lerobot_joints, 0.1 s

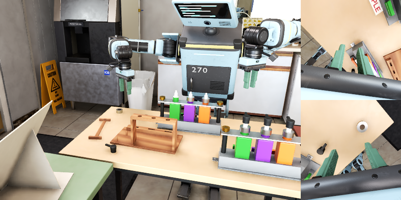R joints 138 75 -107 112 95 -90 -108, 443 -412 137, 0 0 -100, -59 -80 0, 61. L joints 151 32 -115 85 -62 87 89, 559 200 251, 0 0 -100, 68 -73 0, 27. Torso joints 383. Base. Camera 1718 81 576, -91 -25 -34, -27 96 0
{"right_j1.pos": 138.3, "right_j2.pos": 75.5, "right_j3.pos": -107.0, "right_j4.pos": 111.9, "right_j5.pos": 95.3, "right_j6.pos": -89.9, "right_j7.pos": -107.9, "right_grip.pos": 55, "left_j1.pos": 151.0, "left_j2.pos": 31.8, "left_j3.pos": -114.6, "left_j4.pos": 84.7, "left_j5.pos": -62.4, "left_j6.pos": 86.8, "left_j7.pos": 89.1, "left_grip.pos": 24, "t1.pos": 382.8, "forward.pos": 0.0, "left.pos": 0.0, "turn_left.pos": 0.0}

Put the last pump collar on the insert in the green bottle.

{"right_j1.pos": 135.0, "right_j2.pos": 78.9, "right_j3.pos": -107.2, "right_j4.pos": 110.8, "right_j5.pos": 92.4, "right_j6.pos": -87.7, "right_j7.pos": -129.6, "right_grip.pos": 55, "left_j1.pos": 151.0, "left_j2.pos": 31.8, "left_j3.pos": -114.6, "left_j4.pos": 84.6, "left_j5.pos": -62.4, "left_j6.pos": 86.8, "left_j7.pos": 89.1, "left_grip.pos": 24, "t1.pos": 382.8, "forward.pos": 0.1, "left.pos": -0.1, "turn_left.pos": 0.0}
